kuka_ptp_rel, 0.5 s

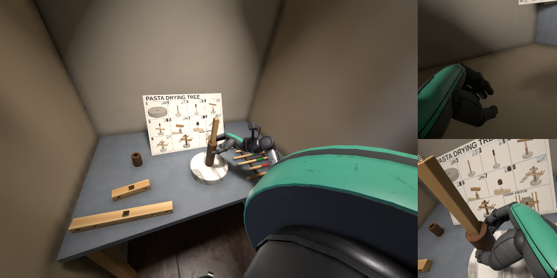R joints -10 17 50 116 76 -70 21, 410 -429 141, 46 72 -52, 84 -54 -1, 34, tips 15 21 124, 24 70 125, 6 70 125, -10 43 56, -22 42 51. L joints 136 -5 -50 48 47 -108 -28, 521 17 673, 49 59 -64, -68 72 15, 20, tips 15 -30 125, 21 -64 125, 4 -64 125, -12 -65 122, -28 -67 109. Torso joints 228. Base. Head -45 31. Camera 127 -64 532, 52 -61 -60, -70 -70 10

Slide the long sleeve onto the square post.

R: PTP_REL {A1 0.01, A2 -0.05, A3 -0.08, A4 -0.22, A5 0.02, A6 0.10, A7 -0.23}
R: GRIP(40.7)
R: SET_thumb({thumb_x -1.3, thumb_y -19.6, thumb_z 3.2})
R: SET_index({index_x 1.0, index_y 10.3, index_z 1.6})
R: SET_middle({middle_x 0.4, middle_y 12.4, middle_z 3.1})
L: PTP_REL {A1 0.02, A2 -0.06, A3 -0.02, A4 -0.10, A5 -0.01, A6 0.04, A7 -0.02}
L: GRIP(19.8)
